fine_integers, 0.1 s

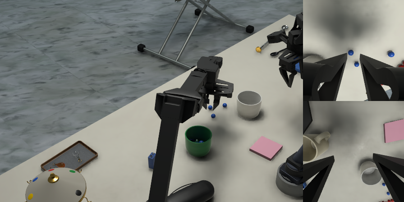R 193 -217 172, -4 1 -100, -4 100 2, 66. L 361 -6 74, 12 -20 -97, 83 56 -1, 21. Camera -512 868 1047, 64 -47 -61, -62 -79 -5
19299,-21744,17158,577,-31020,-225,6600,36062,-597,7430,13672,25952,-1761,2145

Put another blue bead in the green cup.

19301,-21745,17143,577,-31019,-222,6600,37171,-2347,4951,13781,25499,-1973,2136
